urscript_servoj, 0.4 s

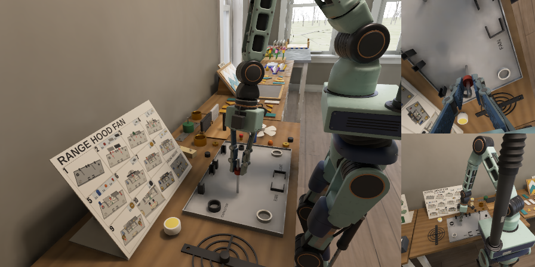R joints -21 35 15 133 5 4 -49, 323 252 107, 4 21 -98, -97 23 0, 22. Torso joints 441. Base. Camera 176 883 535, 35 -83 -44, -93 -37 -5
servoj([-0.3669, 0.6118, 0.2566, 2.3220, 0.0890, 0.0731, -0.8631])
rq_move(215)
set_torso([0.441])
set_base([0.000, 0.000, 0.0000])

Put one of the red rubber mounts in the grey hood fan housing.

servoj([-0.4122, 0.7930, 0.2100, 2.2830, 0.0694, -0.0747, -0.8600])
rq_move(225)
set_base([0.000, 0.000, -0.0001])
